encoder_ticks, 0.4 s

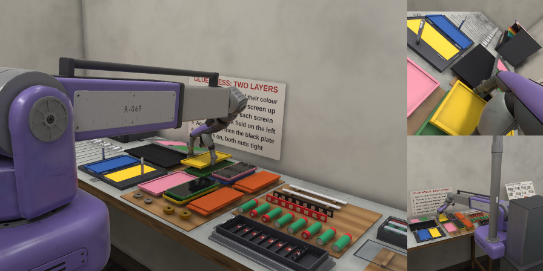R joints -12 83 217 37 -78 -85, 711 256 847, 0 -1 -100, -2 100 -1, 79, tips 15 -3 122, 24 90 123, 7 91 123, -8 28 68, -17 30 59. Torso joints 633. Base. Camera -128 -519 1237, 71 65 -27, 68 -73 2
1910,2993,217,2467,1164,1076,79,15,-3,122,24,90,123,7,91,123,-8,28,68,-17,30,59,633,0,0,2048

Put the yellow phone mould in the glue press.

1880,3011,182,2463,1171,1112,64,16,22,122,23,78,124,6,78,122,-8,28,64,-16,30,59,633,0,0,2048
